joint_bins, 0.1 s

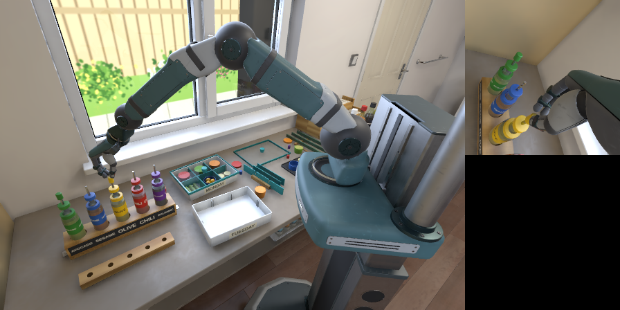R joints 4 49 80 14 0, 754 -28 1045, 0 0 -100, 100 -6 0, 8, tips 15 35 125, 21 58 126, 4 58 125. Torso joints 768. Base. Camera 281 555 1518, 9 -84 -53, -99 -11 2

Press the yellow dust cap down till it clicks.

128 128 128 128 128 1 128 128 128 128 126 128 128 127 128 128 128 128 128
